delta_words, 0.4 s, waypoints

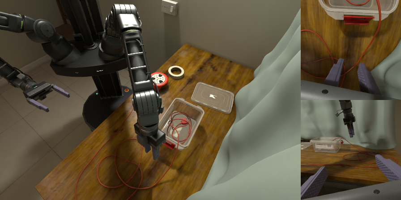R -461 585 422, 89 12 -45, -41 -23 -88, 110. L 6 593 177, 7 96 -26, 70 -24 -67, 34. Camera 742, 0 80 59, 100 0 0

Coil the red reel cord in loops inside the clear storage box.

R right 0 tipaway 0 L right 33 down 80 near 58 tipnear 13 ccw 2
